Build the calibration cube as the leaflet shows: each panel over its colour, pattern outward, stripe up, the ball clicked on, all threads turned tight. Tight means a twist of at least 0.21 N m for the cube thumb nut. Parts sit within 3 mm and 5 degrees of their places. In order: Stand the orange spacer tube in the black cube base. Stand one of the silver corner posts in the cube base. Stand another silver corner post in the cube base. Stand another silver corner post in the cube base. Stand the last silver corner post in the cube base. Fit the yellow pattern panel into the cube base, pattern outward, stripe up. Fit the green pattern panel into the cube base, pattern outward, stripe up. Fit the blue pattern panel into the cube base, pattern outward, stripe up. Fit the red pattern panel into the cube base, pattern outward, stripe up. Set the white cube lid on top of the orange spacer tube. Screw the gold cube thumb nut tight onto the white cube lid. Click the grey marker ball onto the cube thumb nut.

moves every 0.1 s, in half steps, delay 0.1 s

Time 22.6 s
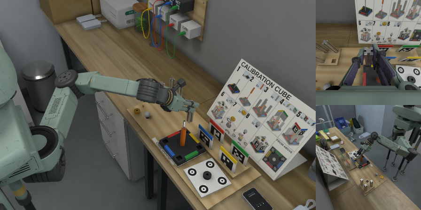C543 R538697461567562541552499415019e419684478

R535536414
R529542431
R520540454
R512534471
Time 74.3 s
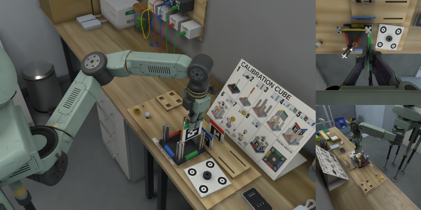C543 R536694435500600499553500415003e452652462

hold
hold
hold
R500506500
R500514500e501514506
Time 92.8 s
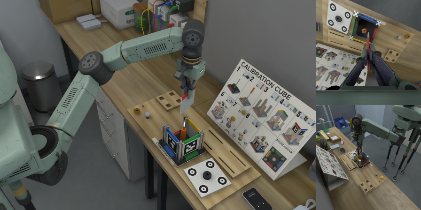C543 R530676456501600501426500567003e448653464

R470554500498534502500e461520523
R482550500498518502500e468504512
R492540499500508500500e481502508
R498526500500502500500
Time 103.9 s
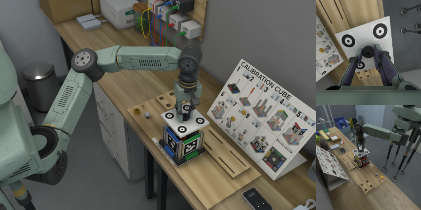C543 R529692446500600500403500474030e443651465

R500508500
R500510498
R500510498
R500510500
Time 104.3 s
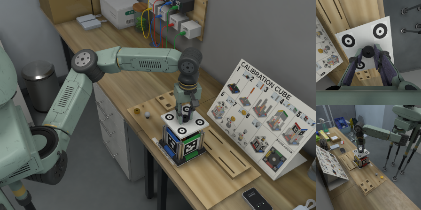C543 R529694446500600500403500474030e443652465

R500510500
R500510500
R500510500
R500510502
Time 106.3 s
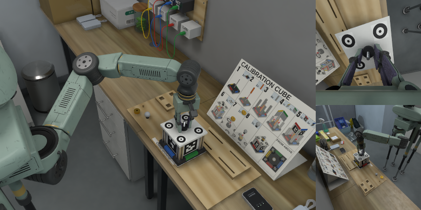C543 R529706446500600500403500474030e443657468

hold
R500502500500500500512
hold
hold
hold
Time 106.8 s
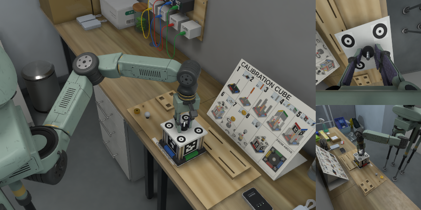C543 R529706446500600500403500474037e443657468

hold
hold
R500492500
R500482500500498500500
R500468502500496500500
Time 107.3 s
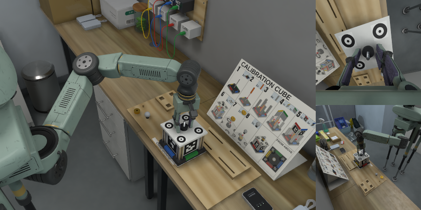C543 R529705446500600500403500474042e443657468

R495458505500494500500
R484460516500484500500
R472466531500470500500
R460484547500454500500
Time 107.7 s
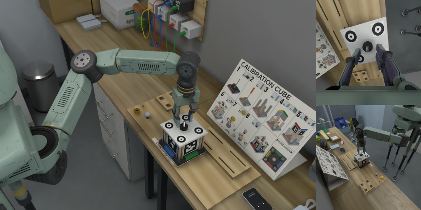C543 R528697447500600500405500468042e441653467

R451502556500442502500
R444518564500436502500e439512521
R444526566500436500500e437522522
R442532565500434500500
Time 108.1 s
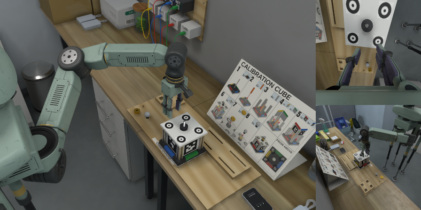C543 R517697459500600500426500432042e429652469

R442534565500434500500
R442536565500434500500
R441538567500434500500
R441540567500434502500
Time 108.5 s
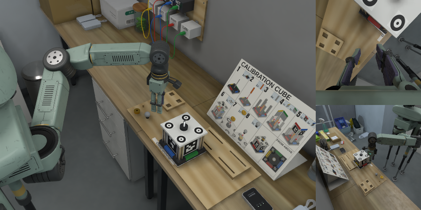C543 R504704473500600500468500405042e414655471

R441544567500434500500e448536510
R441548567500432500500e448542510
R444552566500434500500e451530504
R451548556502442500500
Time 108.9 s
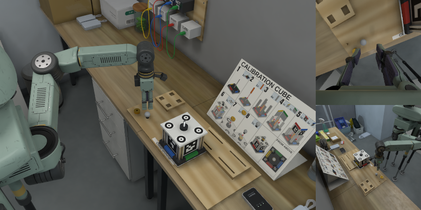C543 R491714488500600499519499402042e402660473

R456546547500450500500
R470532535500466500500
R481518522502480502500
R493508509
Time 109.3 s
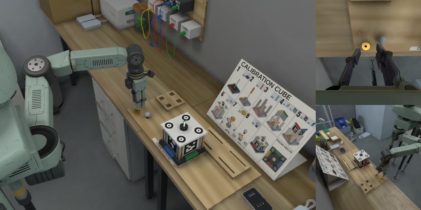C543 R482724498501600499553499415042e395664472

R498504502500498500500
R500500500
hold
hold
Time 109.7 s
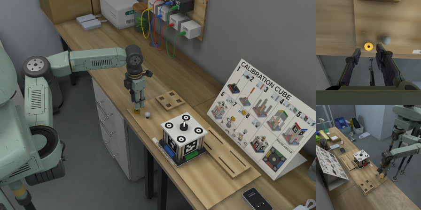C543 R480725499500600500557500418042e394664472

hold
R500508500
R500520498
R500532498
R500542498
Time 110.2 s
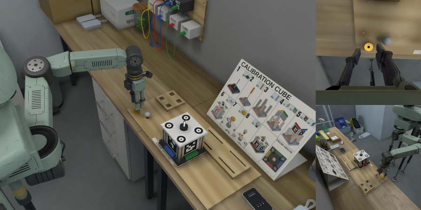C543 R480727499500600500557500418042e394665473

R500542498
R500536500
R500524500
R500512498500500500475
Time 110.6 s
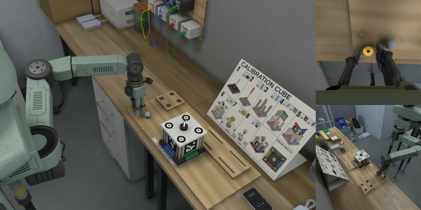C543 R481735499500600500557500418042e394669474

R500504500
R500502500
hold
hold
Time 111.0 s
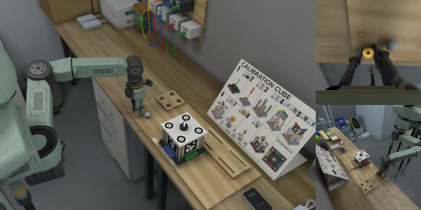C543 R481737499500600500557500418029e394670474

hold
hold
hold
R500496500
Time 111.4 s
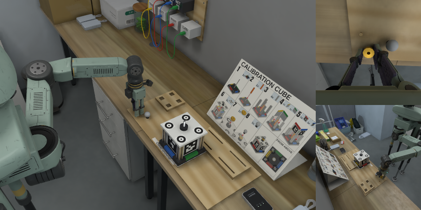C543 R481737499500600500557500418027e394670474

R502488500500498500500
R505472495500494500500
R510456487500488500500
R519438476500478500500
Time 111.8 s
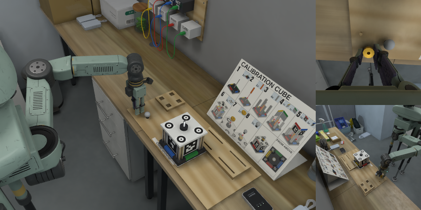C543 R481733498500600500559500419027e394668473

R530422467500468500500
R537412458500458500500e531458492
R542408453500452500500e539472497
R549414446500446500500e545470495
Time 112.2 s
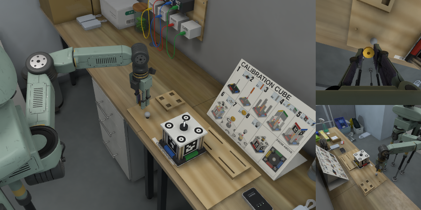C543 R488715490501600500579500438027e399659472

R552424440500442502500e553478496
R556436436500438502500e557474493
R556448436498436500500e557478493
R558450435500432500500e560480491
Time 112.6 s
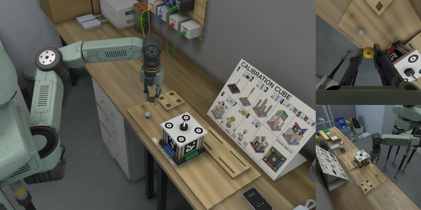C543 R500700477500600501598500478027e410654471

R559454433500432500500e563486492
R561460431500432500500e568486488
R561470431500432498500e564482484
R559486431500432498500e564494486
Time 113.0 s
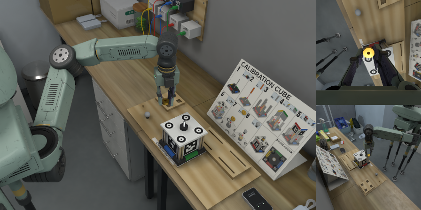C543 R513690463500600500596500529027e424650469

R559504433500432500500e562500485
R553518442498438500500
R544524451498448498500
R531520463500464498500
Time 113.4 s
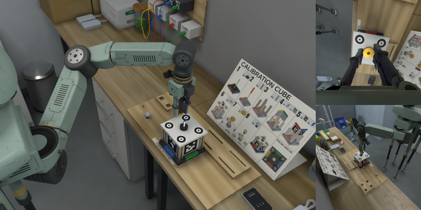C543 R526691449500600500572500570027e438648465

R519512476500478500500
R509506491500490500500
R502500498
hold
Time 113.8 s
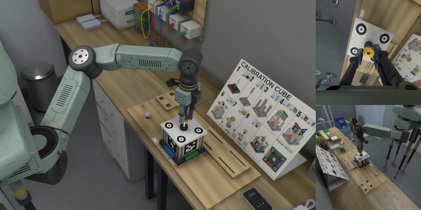C543 R529694445500600500561500579027e442647463

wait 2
R500502500
hold
R500506500
R500508500
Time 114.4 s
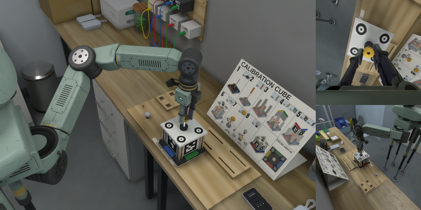C543 R529694445500600500561500579027e442647463

R500508500
R500510500
R500512500
R500510500
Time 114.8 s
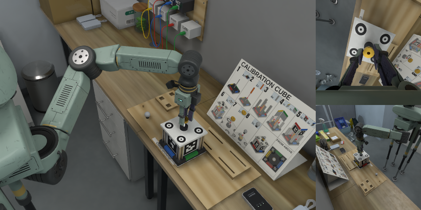C543 R529697445500600500561500579027e442648463

R500510500
R500510500
R500510500
R500510500
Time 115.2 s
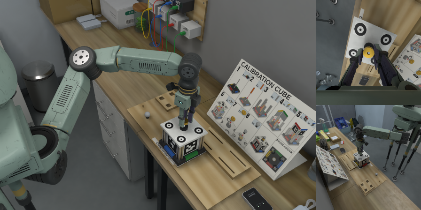C543 R529699445500600500561500579027e442649464

R500512500
R500512500
R500508500
R500506498
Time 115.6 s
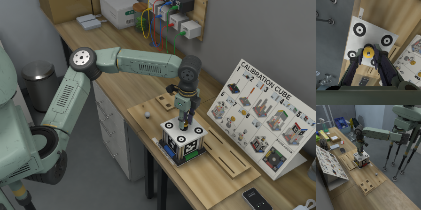C543 R529701445500600500561500579027e442650465

R500508500
R500500500
hold
hold
hold
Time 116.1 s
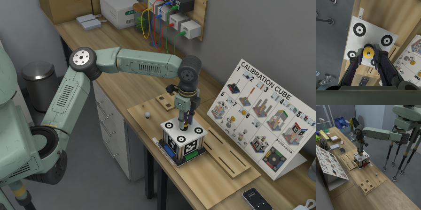C543 R529701445500600500561500579027e442649465

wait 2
R500500500498526500500
R500500500498556500500
R500500500500580502500
R500500500500596502500
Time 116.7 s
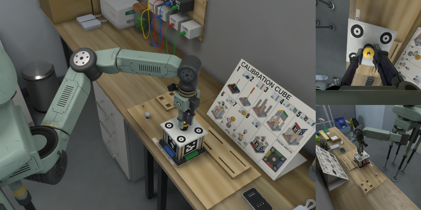C543 R529701445500600500576500565027e442651465

R500500500498604502500
R500500500498606500500
R500500498498606500500
R502500498500606502500
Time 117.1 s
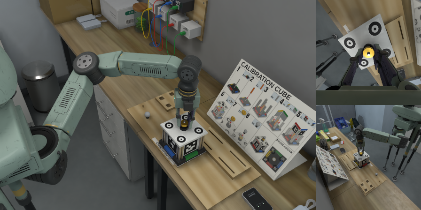C543 R529701445500600500600500496027e443657467

R502500498500606502500
R500500498500604500500
R500500498500606500500e504506500
R500500498500606500500
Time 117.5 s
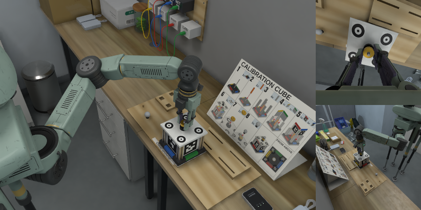C543 R529701445500600501567501426027e445662469

R500500498500604500500
R500500498500606502500e504498499
R500500496500606502500e499486496
R500500496500608500500
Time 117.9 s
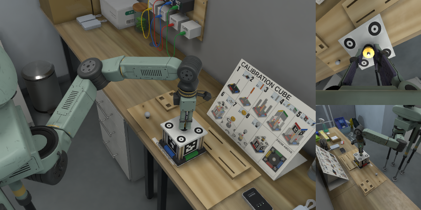C543 R529701446500600501494501400027e446663469

R500500496500604500500e500500500
R500500496500604500500e500492498
R500500498500606500500
R500500498500608502500e502508502
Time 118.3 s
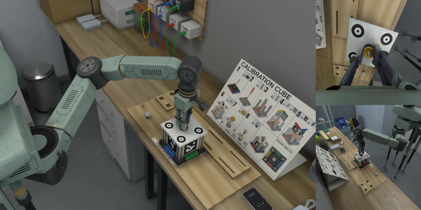C543 R530701446500600501425501434027e445662469

R498500498500606502500e498492498
R498500498500606500500
R498500498498606502500e504506500
R498500498500606502500e498492498
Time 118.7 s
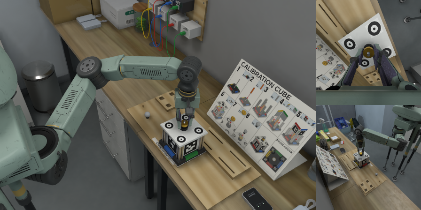C543 R530701445501600501400501508027e445663469

R498500498500606500500
R498500498500604500500e502506502
R498500498500606502500e498492498
R498500498500604502500
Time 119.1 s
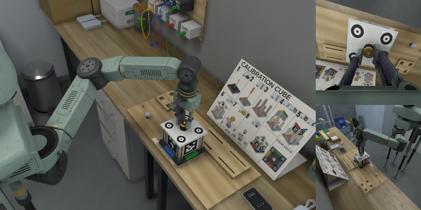C543 R530702445501600501436500577027e445663469

R500500500500590502500
R500500500500566502500
R500500500500538500500
hold
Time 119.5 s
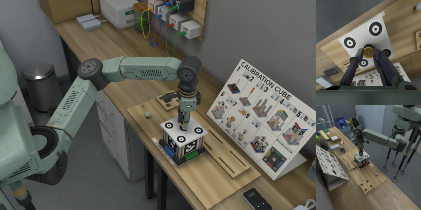C543 R530702445500600500497500600027e446665469

hold
R500500500500474500511
R500500500500444500500
R500500500500420500500e491474495
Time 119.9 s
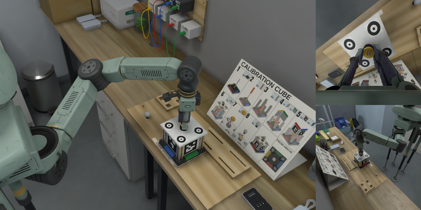C543 R530702445500600500495500600027e446665469

R500498500500404500500
R500498500500396500500
R500500500500394498500
R500500500500394498500
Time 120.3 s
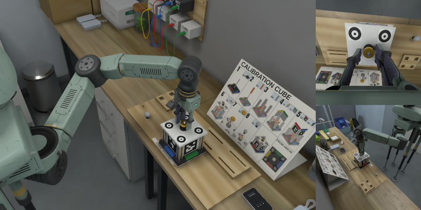C543 R530701445500600500433500574038e444659468

R500500500500394498500
R500500500500396500500
R500500500500394500500e500494498
R500500500500394500500
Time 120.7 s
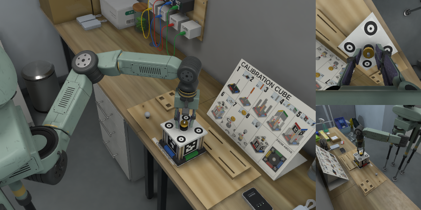C543 R530702445500600501400500505038e443654466

R500500500500396498500e500502502
R500498500500394498500e500506502
R500500500498394500500e498500500
R500502500500396500500e502502500
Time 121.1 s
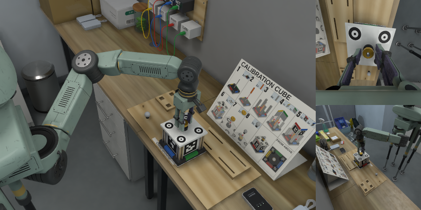C543 R530701445500600501427501431038e443654466

R500500500500396500500
R500500500500394500500e500500500
R500498502500396500500e500504502
R500500500500396498500e500500500
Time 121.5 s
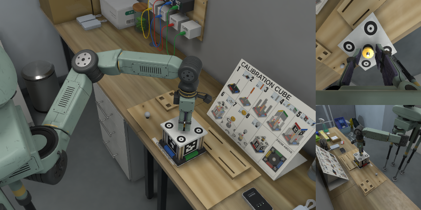C543 R530701445499600501499501400038e443653466

R500500500502394500500e500504502
R500500500500394500500
R500502500500396500500e498498500
R498500500500394500500e500504502
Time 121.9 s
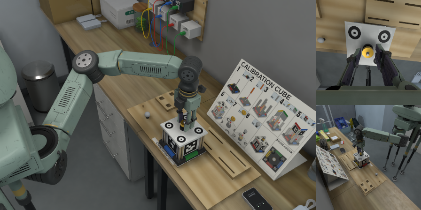C543 R530702445500600500570501428038e443653466

R500500498500396500500e500500500
R500500500500396500500e500504502
R500500500500394500500
R500500500500394500500e498498500
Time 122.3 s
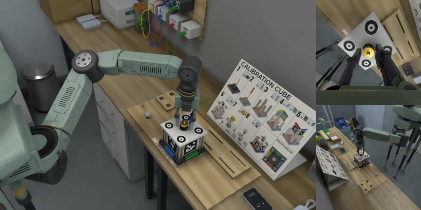C543 R529701445500600500600500500038e443654466

R500498500500398498500e500504502
R500500500500412500500
R500500502500434500500
R500500500500462500500
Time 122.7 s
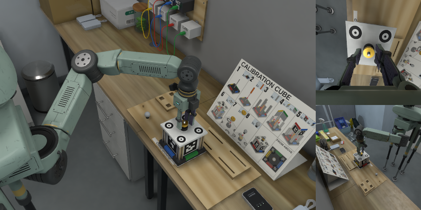C543 R529702445500600500574500568038e442653466

R500500500
hold
hold
R500500500500526500479
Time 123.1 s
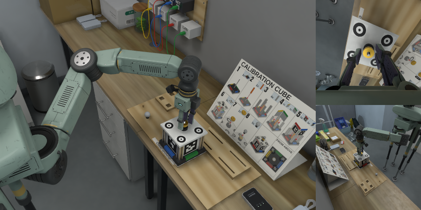C543 R530701445500600500561500579038e442651465

R500500500500556500500
R500500500500582500500
R500500498500598500500e509534511
R500502500500602500500
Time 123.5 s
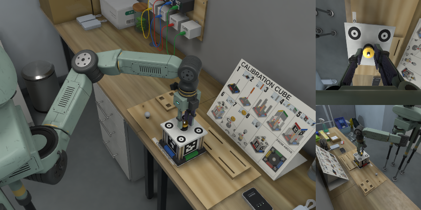C543 R530701445500600500586500551028e443654466

R500502500500604500500
R500502500500606500500
R500502500500604500500
R500502500500608500500
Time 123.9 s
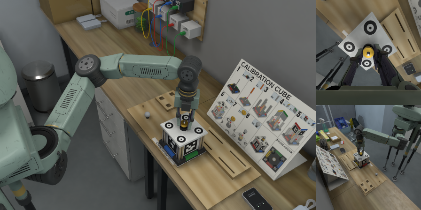C543 R529701445500600500597500476027e445660468

R500502500500606500500e502502500
R500502500500606502500
R500502498500602500500
R500500498500576500500
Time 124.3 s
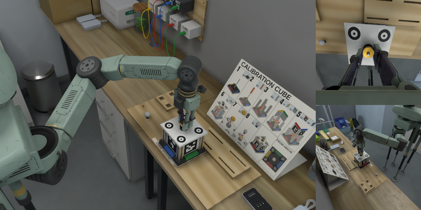C543 R529701445500600500550500413027e445663469

R502500498500550502500e498492498
R500500498500538500500e495476495
R500500498500536500500
R500500498500534500500
